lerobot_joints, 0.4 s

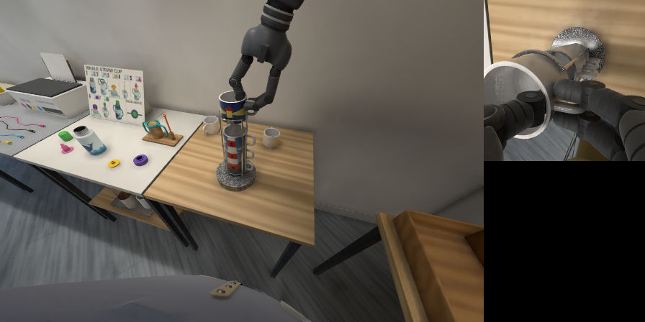R joints 128 18 -91 114 -66 35 -75, 545 161 1114, -3 26 -97, 7 -96 -26, 0, tips 0 -18 178, 15 -1 168, -15 0 168. Torso joints 513. Camera 131 26 1330, 65 25 -72, 35 -94 0
{"j1.pos": 128.0, "j2.pos": 17.6, "j3.pos": -91.0, "j4.pos": 114.1, "j5.pos": -65.6, "j6.pos": 35.0, "j7.pos": -75.1, "grip.pos": 0, "thumb_x.pos": 0.0, "thumb_y.pos": -18.3, "thumb_z.pos": 177.5, "index_x.pos": 15.2, "index_y.pos": -0.8, "index_z.pos": 168.4, "middle_x.pos": -15.2, "middle_y.pos": -0.4, "middle_z.pos": 168.4, "t1.pos": 513.2}

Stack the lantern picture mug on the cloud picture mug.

{"j1.pos": 124.8, "j2.pos": 19.2, "j3.pos": -91.0, "j4.pos": 117.0, "j5.pos": -63.4, "j6.pos": 30.8, "j7.pos": -73.9, "grip.pos": 0, "thumb_x.pos": 0.0, "thumb_y.pos": -2.0, "thumb_z.pos": 171.1, "index_x.pos": 15.2, "index_y.pos": -12.7, "index_z.pos": 160.8, "middle_x.pos": -15.2, "middle_y.pos": -12.3, "middle_z.pos": 161.1, "t1.pos": 513.4}
